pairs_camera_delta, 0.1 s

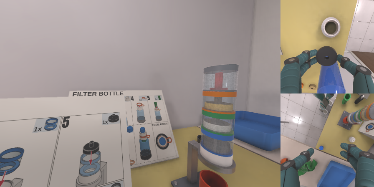R 354 -67 150, 0 100 6, -70 -5 71, 68, tips 0 -43 145, 12 42 146, -12 42 146. L -606 203 -6, -4 99 15, -94 2 -33, 47, tips 0 32 145, 12 -32 146, -12 -32 146. Base. Camera 280, 0 -100 -7

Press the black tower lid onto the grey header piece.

R: position x=+0 y=+0 z=+0 grip=+1 thumb thumb_x=+0 thumb_y=+0 thumb_z=+0 index index_x=+0 index_y=+0 index_z=+0 middle middle_x=+0 middle_y=+0 middle_z=+0 | L: position x=+11 y=-50 z=+1 rotation rx=+0.0 ry=+7.7 rz=+0.6 grip=-15 thumb thumb_x=+0 thumb_y=-24 thumb_z=-7 index index_x=+0 index_y=+19 index_z=-4 middle middle_x=+0 middle_y=+19 middle_z=-4 | base forward=+0 left=+0 turn_left=+0.0
